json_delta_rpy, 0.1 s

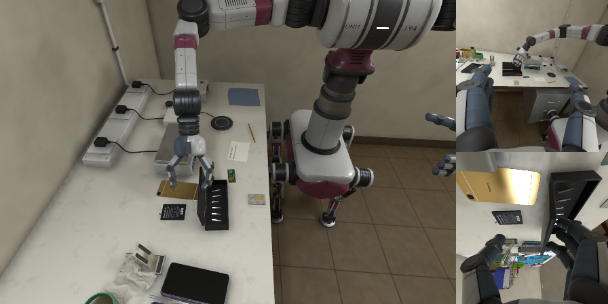R 557 -543 90, 51 7 -86, -13 99 0, 88, tips 0 -56 145, 23 49 147, 0 49 147, -23 34 147. L 558 49 305, -22 -97 -9, -97 21 12, 126, tips 0 76 145, 23 -74 147, 0 -74 147, -23 -74 147. Camera 1028 -404 701, -70 -5 -71, -7 100 1

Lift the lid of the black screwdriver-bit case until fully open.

{"right": {"position": {"x": 0.3, "y": -3.4, "z": -0.8}, "grip": 0.70}}
